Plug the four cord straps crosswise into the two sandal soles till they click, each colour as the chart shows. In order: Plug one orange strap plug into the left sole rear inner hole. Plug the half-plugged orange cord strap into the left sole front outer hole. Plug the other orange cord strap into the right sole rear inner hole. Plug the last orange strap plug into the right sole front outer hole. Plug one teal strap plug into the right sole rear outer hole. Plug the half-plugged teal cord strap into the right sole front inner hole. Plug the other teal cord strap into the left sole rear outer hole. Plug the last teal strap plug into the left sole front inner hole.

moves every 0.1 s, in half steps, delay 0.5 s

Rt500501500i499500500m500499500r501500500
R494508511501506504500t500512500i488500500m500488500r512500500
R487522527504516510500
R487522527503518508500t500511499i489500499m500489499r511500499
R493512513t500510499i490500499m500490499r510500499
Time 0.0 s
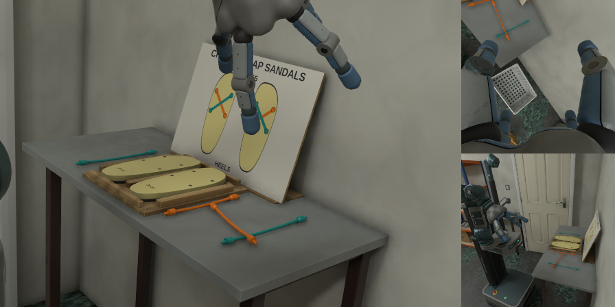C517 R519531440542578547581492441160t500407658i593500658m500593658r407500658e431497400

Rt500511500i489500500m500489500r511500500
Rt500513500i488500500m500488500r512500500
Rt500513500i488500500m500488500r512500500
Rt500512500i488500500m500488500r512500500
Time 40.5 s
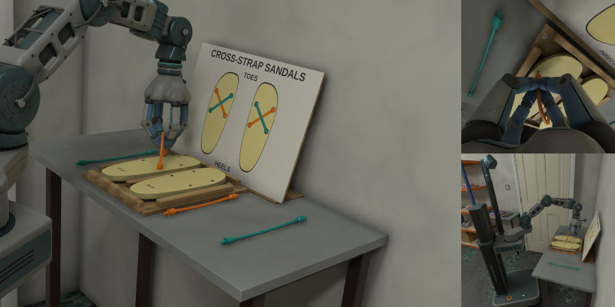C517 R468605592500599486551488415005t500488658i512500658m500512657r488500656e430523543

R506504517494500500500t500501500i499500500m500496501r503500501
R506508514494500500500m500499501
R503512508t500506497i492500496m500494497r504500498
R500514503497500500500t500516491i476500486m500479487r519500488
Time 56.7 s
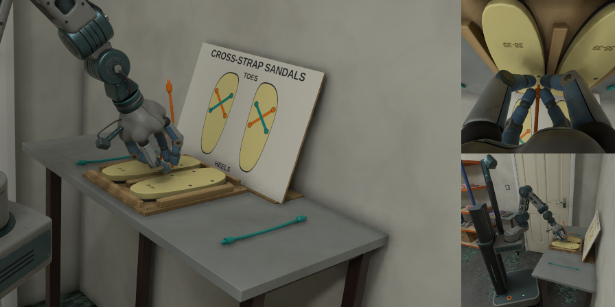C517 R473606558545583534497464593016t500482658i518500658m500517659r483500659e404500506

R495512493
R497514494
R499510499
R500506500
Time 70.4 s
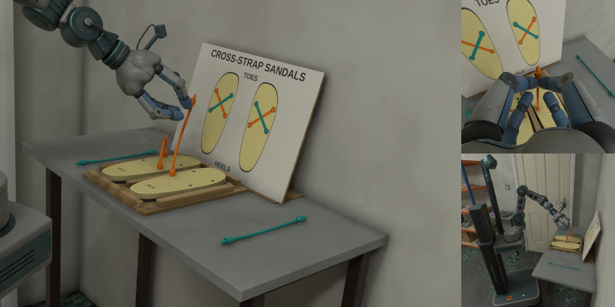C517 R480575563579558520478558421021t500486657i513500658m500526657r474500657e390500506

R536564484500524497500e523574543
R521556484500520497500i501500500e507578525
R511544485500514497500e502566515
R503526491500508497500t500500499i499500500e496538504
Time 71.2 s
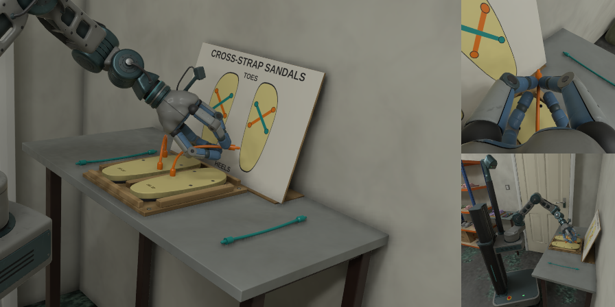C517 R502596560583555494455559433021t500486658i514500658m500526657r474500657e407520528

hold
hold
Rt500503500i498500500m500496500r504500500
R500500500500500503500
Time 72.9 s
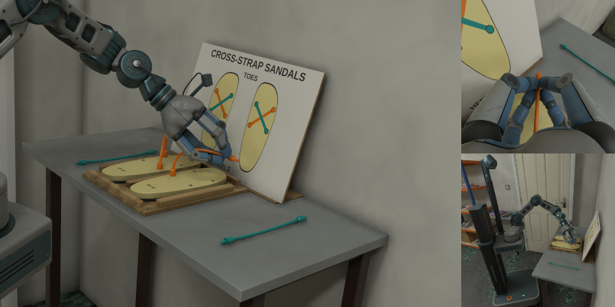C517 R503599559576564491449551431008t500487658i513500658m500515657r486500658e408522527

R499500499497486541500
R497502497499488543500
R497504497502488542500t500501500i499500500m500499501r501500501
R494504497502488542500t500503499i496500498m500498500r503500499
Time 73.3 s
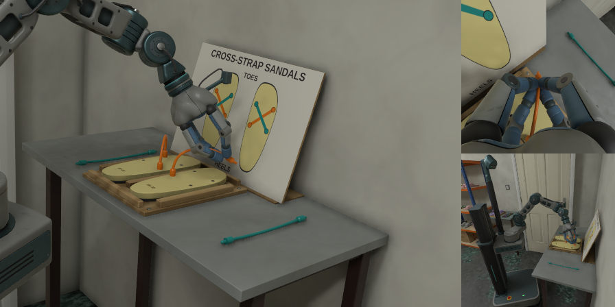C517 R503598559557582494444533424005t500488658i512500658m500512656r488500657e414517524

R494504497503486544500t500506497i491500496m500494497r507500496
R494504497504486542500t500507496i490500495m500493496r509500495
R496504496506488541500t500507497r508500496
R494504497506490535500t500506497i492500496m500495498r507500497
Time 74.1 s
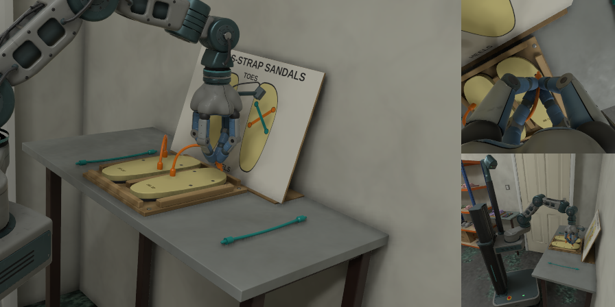C517 R499599558503600499451501413005t500488658i512500658m500512656r488500657e436518522

Ri494500497r505500498
hold
R500506500
R500518500
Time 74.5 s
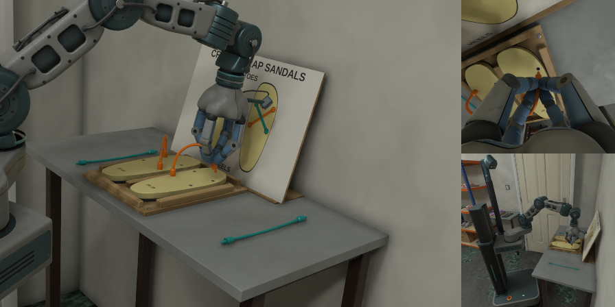C517 R498600558487599500456495410005t500488658i512500658m500512657r488500657e447520521

R499524501
R497520500t500504498m500497499r504500498
R496512499i495500498
R496508499
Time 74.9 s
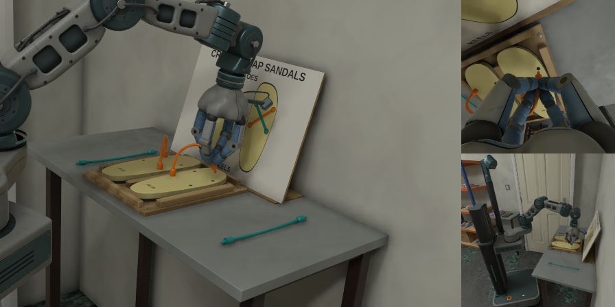C517 R498600558486599501456495410005t500488658i512500658m500513657r487500658e448520520

R496506499m500498499
hold
Ri496500498r503500498
Rt500503498
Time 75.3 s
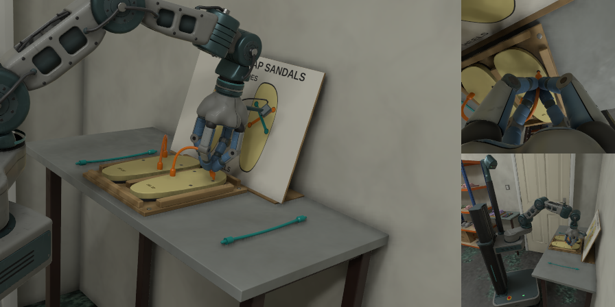C517 R498604558486599501456495410005t500488658i512500658m500513657r488500658e448522521

hold
R501500501t500505498i494500497m500496498r506500498
R509500505500500503500t500507497i491500496m500493497r508500496
R514502508502500504500
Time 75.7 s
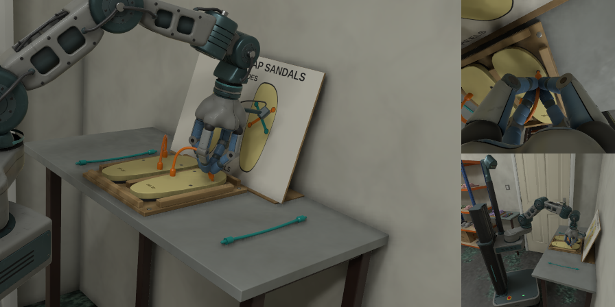C517 R497605558486599501456495410005t500488658i512500658m500513657r487500658e447522521

R517506505502502504500r508500496
R510510504502500504500
R506514503
R503516500
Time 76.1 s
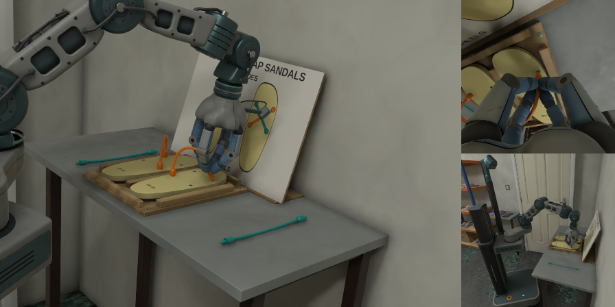C517 R497605558486599501456495410005t500488658i512500658m500512657r488500657e448522521

R500518500
R500520500e500516503
R500524500
R499526501
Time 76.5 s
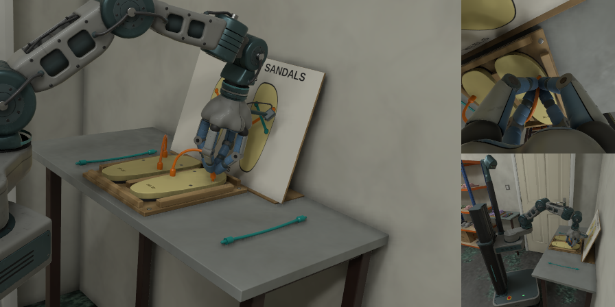C517 R500606559483599502456494410004t500489658i512500658m500512657r488500657e452523521

hold
hold
R499506501
R500498500
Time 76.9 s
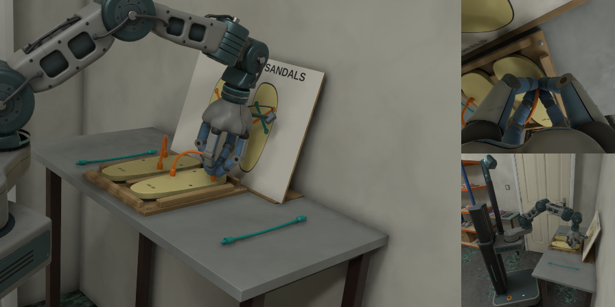C517 R500608559483599502456494410004t500489658i512500658m500512657r488500657e453525521

R500498500
hold
Ri490500495r509500496
Rt500508496i489500494m500492496r510500495
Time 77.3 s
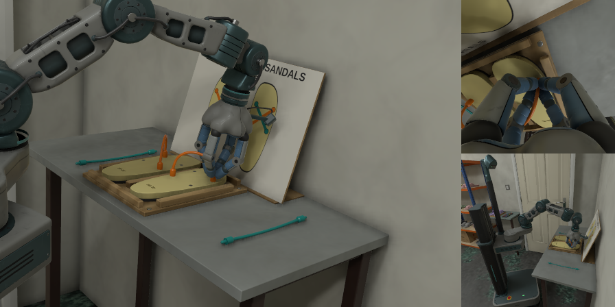C517 R500608559483599502456494410004t500489658i512500658m500512657r488500657e453526522

Rt500509495i487500493m500491495r511500494
R500502500t500507496i490500494m500493496r509500495
R500500500t500499498i499500497m500501498r500500498
R500498500t500489499i509500499m500510500r490500500
R500496500t500486500i513500500m500513501r487500500
R500494500501500499500i513500501m500512502r486500501
R501494501i507500501r491500501
R504494501501502496500r497500501
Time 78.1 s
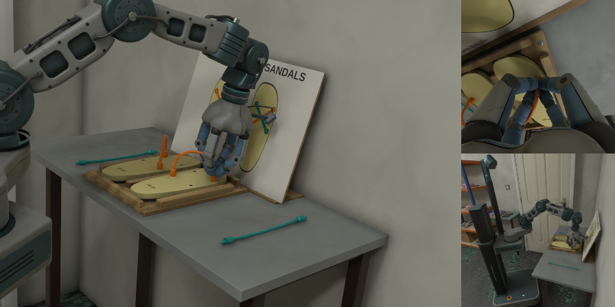C517 R500607559483599502456494410004t500489658i512500658m500511656r489500657e453525521

R509494503501502493500m500501500
R510490504503500491500r501500500
R514488505504500490500
R516476504505500486500
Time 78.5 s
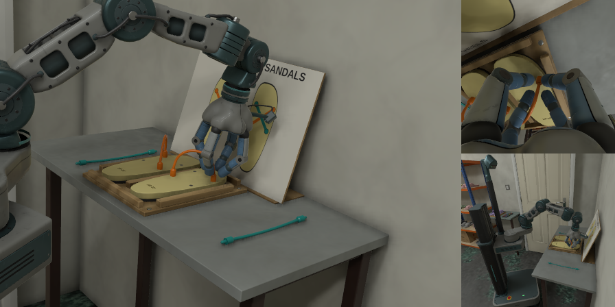C517 R500607559483599502456494410027t500476657i522500657m500522657r478500657e453525521

R510456504508500477500
R518448492514498464500
R540454472522494450500
R563476447528488444500
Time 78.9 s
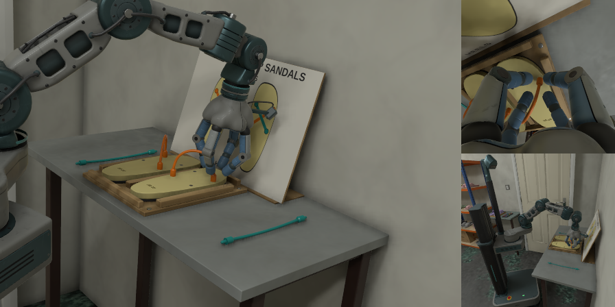C517 R502605560487599503456497410032t500474657i525500657m500525657r474500658e451524521

R581506428528482447500e468488432
R589530419524478451500e499510434
R592540416521478451500e522524436
R587540417521480448500e533532435
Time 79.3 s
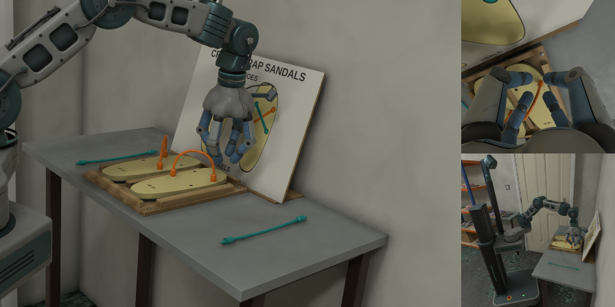C517 R505598560504599510457511411032t500474657i525500657m500525657r475500658e442519519

R585540420523484445500e544546432
R572534431524488448500e547556435
R555526447520490458500e543556445
R533516468513494474500e531544463
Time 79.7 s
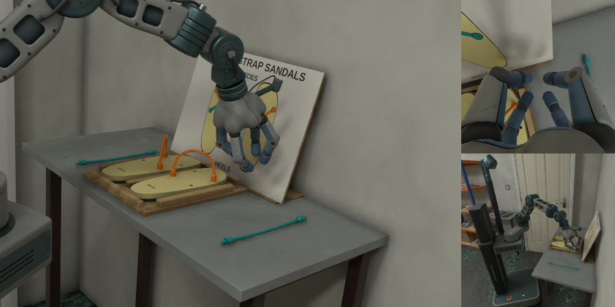C517 R522597548537588531477541411032t500474657i525500657m500525657r475500658e434516506

R515508487507498487500
hold
hold
R501500499
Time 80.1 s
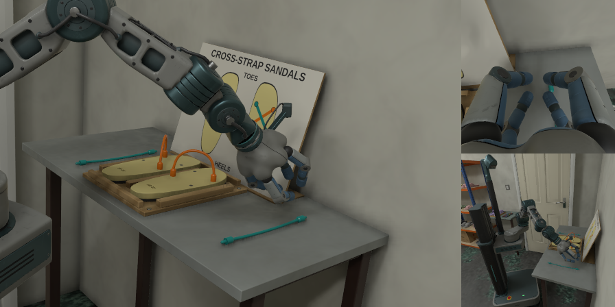C517 R540604532560564548506557418032t500474657i525500657m500525657r475500658e442524493

R503504500
R503518508503496497500
R506532517505492494500
R508542515504494496500
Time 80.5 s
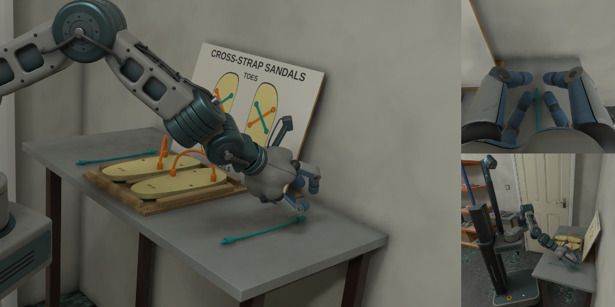C517 R544606528566553553515560421032t500474657i525500657m500525657r475500658e446530488

R505540510503496497500
R502530504
R500518500
R500512500
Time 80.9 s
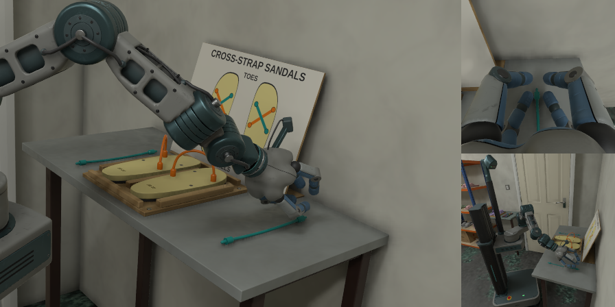C517 R545607529566552554517560422032t500474657i525500657m500525657r475500658e447531488

R500512500
R500512500
Rm500502501
Rr497500501
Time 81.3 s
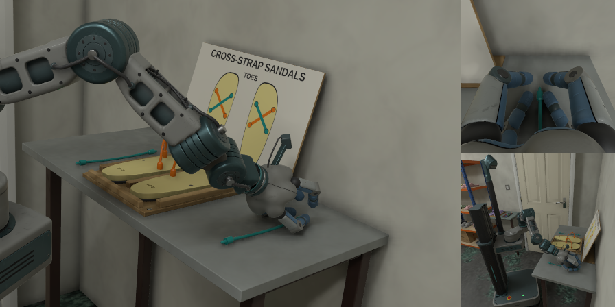C517 R546615531565549558521561424032t500474657i525500657m500525657r475500658e452538487

Rm500504502r496500502
Rr495500502
Rt500508500i494500500m500494500r506500500
hold
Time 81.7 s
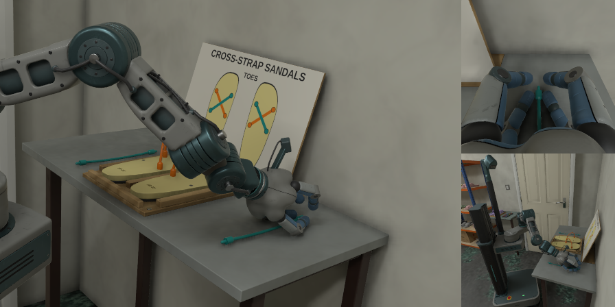C517 R546616531566549558521562424029t500474657i525500657m500523656r477500656e453539487

Ri494500500m500494500r506500500
Rm500494500r506500500
Rm500494500r506500500
Rm500494500r506500500
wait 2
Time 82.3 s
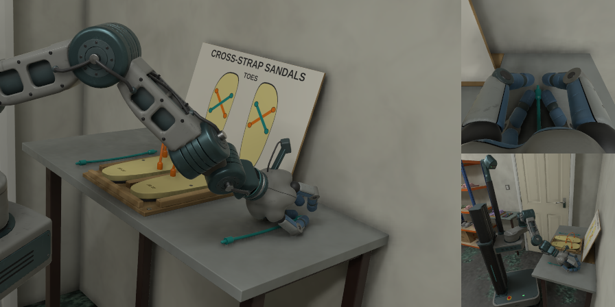C517 R546617531565549558521562424020t500480657i521500658m500519657r481500657e453539487

hold
hold
Rm500493497r507500497
Rm500489495r511500495
Rm500486493r514500493
hold
hold
Rm500486493r514500493
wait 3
R499504501
R499502501
R499498501
R499496501
R499494501
R500492500
R500486500
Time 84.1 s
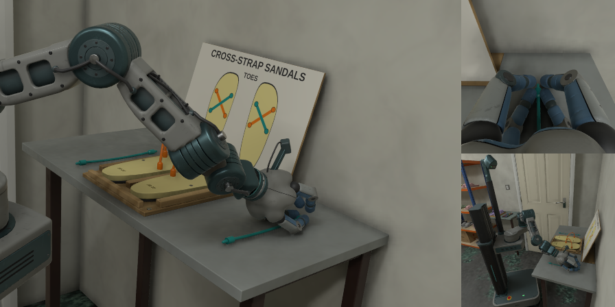C517 R546617531565549558521561424016t500482657i518500657m500517659r483500659e453539487

R500478500499500501500
R501464501489500512500
R500450503478498523500
R495436506461490527500e479440535
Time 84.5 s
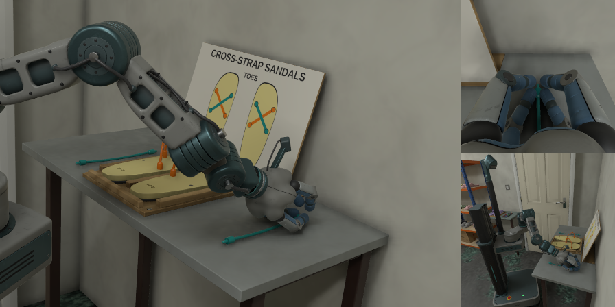C517 R546616531565549558521561424016t500482657i518500657m500517659r483500659e452538487

R483432506450480525500e479450538
R466450510448464506500
R454476512453448486500
R447494513457438476500
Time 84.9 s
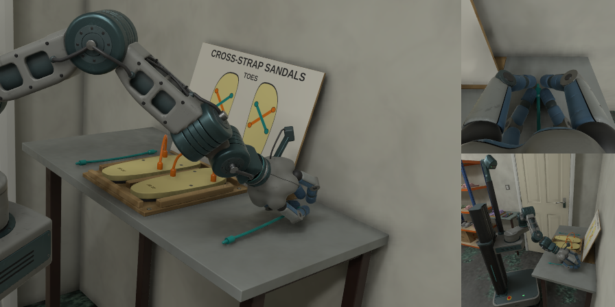C517 R546610531562556555518559421016t500482657i518500657m500517659r483500659e451534488

R445496512459436473500
R445496512461436475500
R445496512461436475500
R447498513464436474500
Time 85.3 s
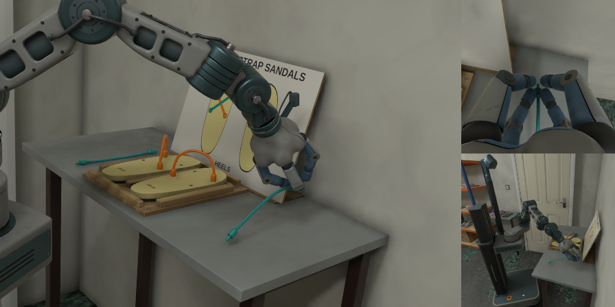C517 R541600532547577543530532410016t500482657i518500657m500517659r483500659e446523495

R447498513466434474500
R445498512466434474500
R445496512468434473500
R445496512469432474500
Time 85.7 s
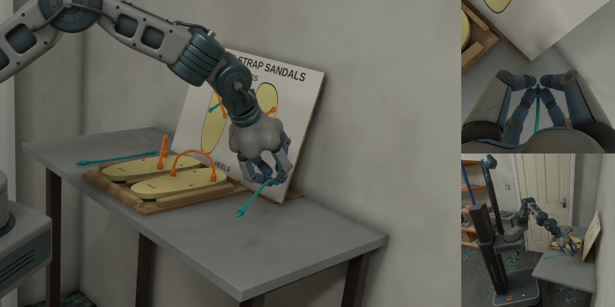C517 R529598535543581541571497430016t500482657i518500657m500517659r483500659e437520496

R447496513471432473500e472478501
R448498512471432473500e470474503
R450500513473432473500e472476501
R449504510473430473500e476482499
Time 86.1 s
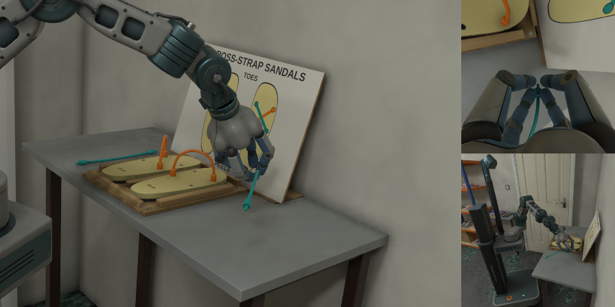C517 R517598538540582540591468474016t500482657i518500657m500517659r483500659e429517496

R454508509475430471500e480486498
R458512510476432470500e484488499
R462516509476432470500e489490500
R463520507476432470500e490496499
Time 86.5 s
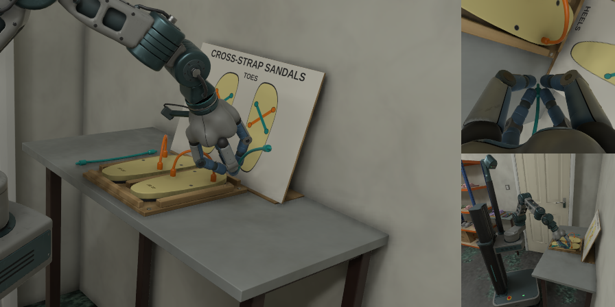C517 R506598540537583542582450528016t500482657i518500657m500517659r483500659e422512495

R463520507479432470500e493496499
R463520507480434468500e493498499
R469520507482438470500e494494500
R475516504486450476500e500496500
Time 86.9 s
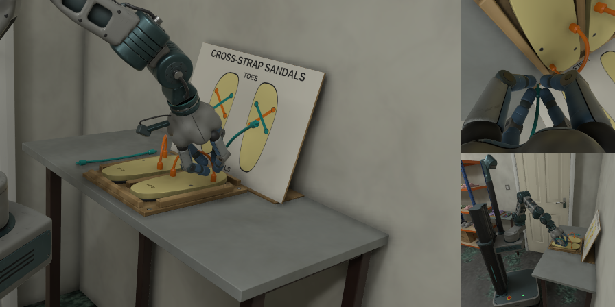C517 R496599542533583544545445570016t500482657i518500657m500517659r483500659e417509495

R483510503491466483500
R490506502494482492500
hold
hold
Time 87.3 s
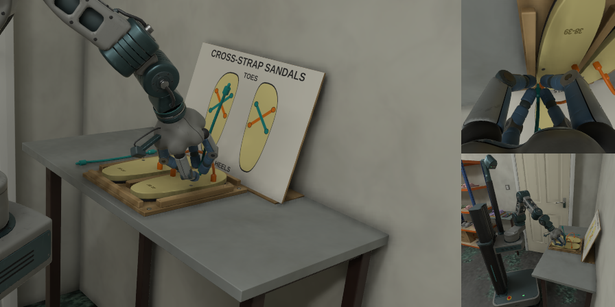C517 R489604544530583547493453588016t500482657i518500657m500517659r483500659e415508495

R500498500500500500500
R500498500
R500500500
hold
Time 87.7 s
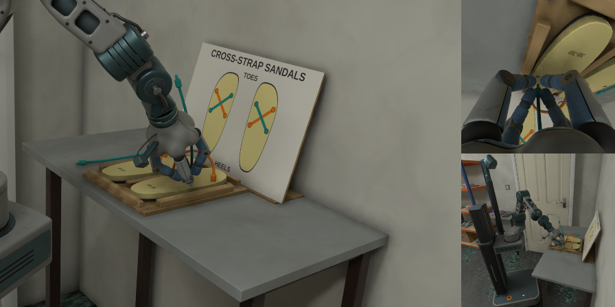C517 R485606544529583548470460586016t500482657i518500657m500517659r483500659e415507495

hold
hold
hold
hold
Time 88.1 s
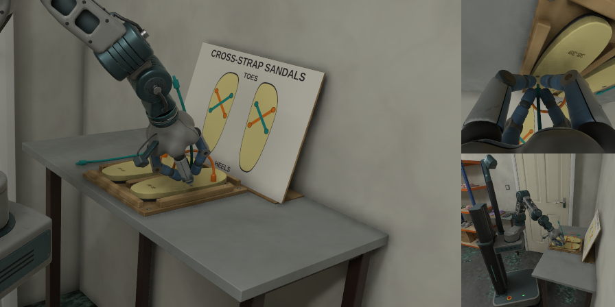C517 R485606544529583548469460586016t500482657i518500657m500517659r483500659e415507495

hold
hold
hold
R498506496
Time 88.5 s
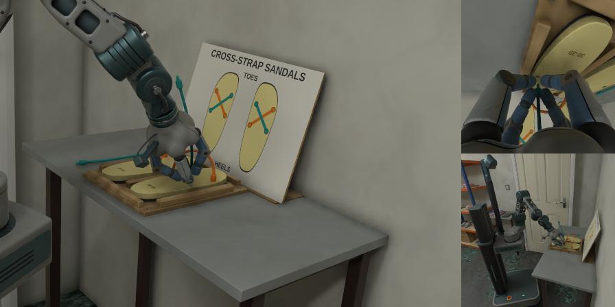C517 R485606544529583548470460586016t500482657i518500657m500517659r483500659e415507495

R497512494
R497512494
R500508497
R500506500
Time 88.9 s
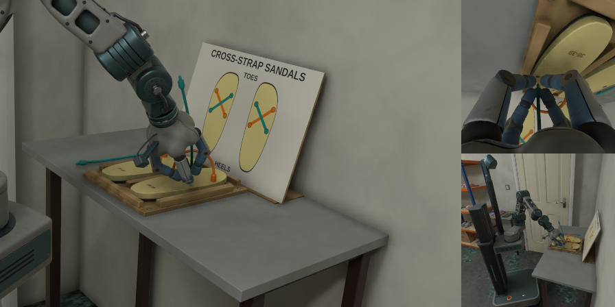C517 R485606544529583548470460586016t500482657i518500657m500517659r483500659e415507495

R500504500
hold
hold
hold
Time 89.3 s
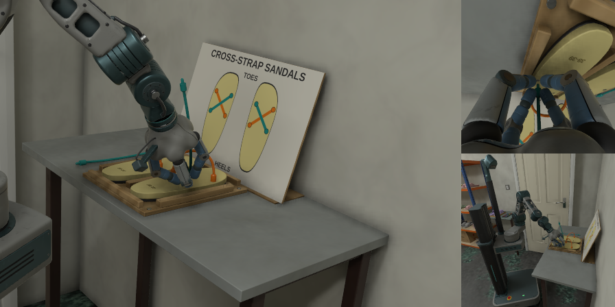C517 R485608544529583548470460586016t500482657i518500657m500517659r483500659e415508494

hold
Rm500498499r502500499
Rm500499500r500500499
Rt500498500i502500500m500502500r498500500
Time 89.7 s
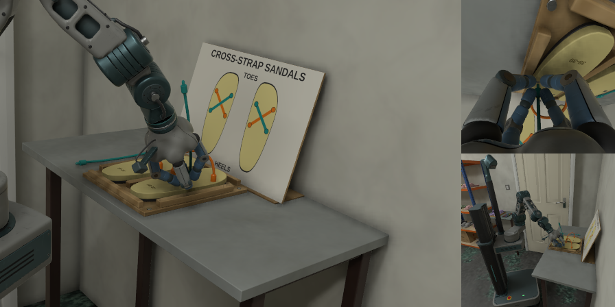C517 R485608544529583548470460586016t500482657i518500657m500517659r483500659e416508494

Rt500495500i505500500m500503499r497500499
Rt500490500i510500500m500511498r489500499
Rt500492500i507500500m500511498r489500498
Rm500507499r493500499
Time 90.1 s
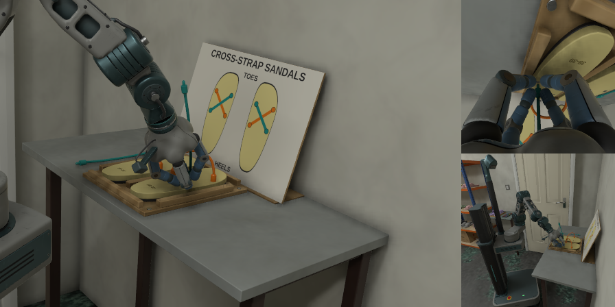C517 R485608544529583548470460586017t500482657i518500657m500518659r482500659e416508494

Rm500501499r499500499
Rm500498500r502500500
hold
R500498500
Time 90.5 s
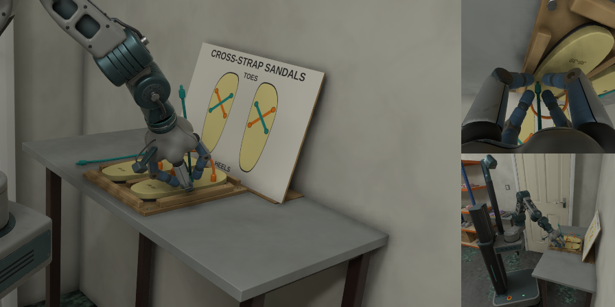C517 R485608544529583548470460586030t500476657i524500657m500524658r475500658e416508494

R500496500
R500494500
R500492500
R501490501496500502500
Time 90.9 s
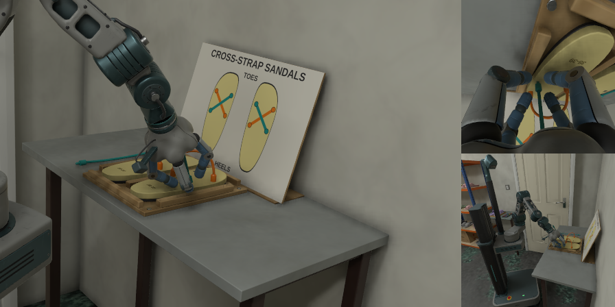C517 R485608544529583548470460586036t500473657i527500657m500528657r472500657e416508494

R506486508489500506500
R510488515483500509500
R513492518479500514500
R509496514481500512500
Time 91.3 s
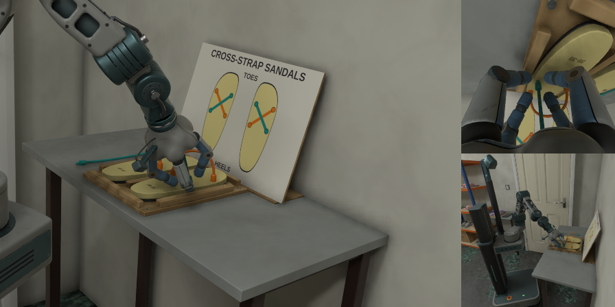C517 R485607544529583548470460586036t500473657i527500657m500527657r473500657e415508494

R505498507
hold
R500500500
hold
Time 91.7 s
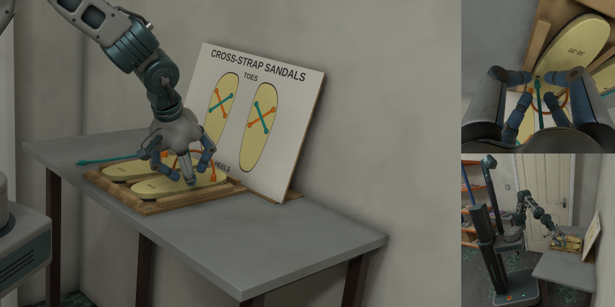C517 R486605545524588541471466590036t500473657i527500657m500527657r473500657e415507497

hold
hold
R504498504t500504500i495500500m500495500r505500500
R509498511
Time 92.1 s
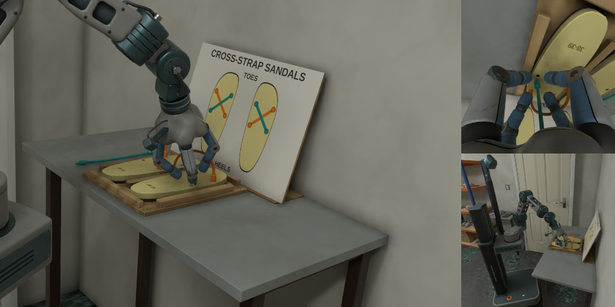C517 R487605547521591535473471592036t500473657i527500657m500527657r473500657e417508500

R510498512t500504500i495500500m500495500r505500500
R507498510t500505500i495500500m500495500r505500500
R503498506499500501500i495500500m500495500r505500500
R503498503494500503500t500505500i495500500m500495500r505500500
R503500503490500505500t500505500i495500500m500495500r505500500
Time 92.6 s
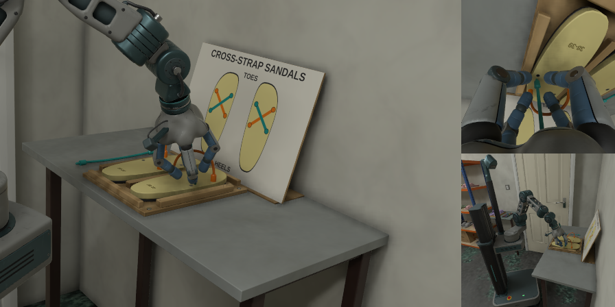C517 R487605547521591535472471592034t500473657i526500657m500526658r473500658e417508501

R503502503489500506500t500505500i495500500m500495500r505500500
R504500504488500508500t500505500i495500500m500495500r505500500
R506500503488500508500t500505500i496500500m500495500r505500500
R503500503492500506500t500503499i495500498m500495498r505500498
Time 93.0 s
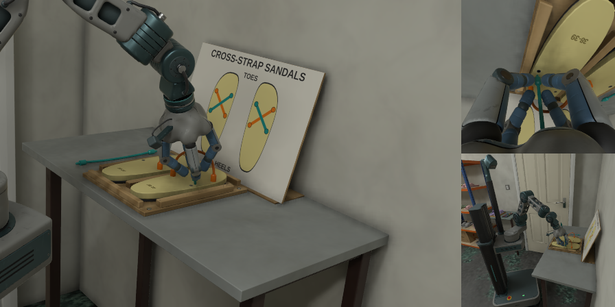C517 R489604549520592535473471592022t500479657i520500658m500520658r480500658e419509502

Rt500508496i487500493m500487493r513500493
Rt500503499i495500498m500494497r506500497
Rt500506497i490500495m500489494r512500494
Rt500509495i485500491m500483490r518500490
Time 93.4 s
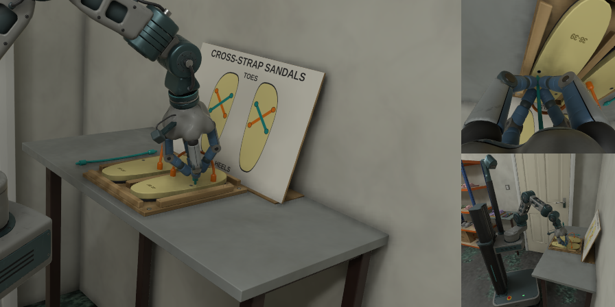C517 R489605549516595527474477594011t500485657i514500658m500515658r485500658e421510505

Rt500509495i485500492m500483491r517500491
R494498495t500507496i487500493m500485492r516500492
R487494485
R485494484
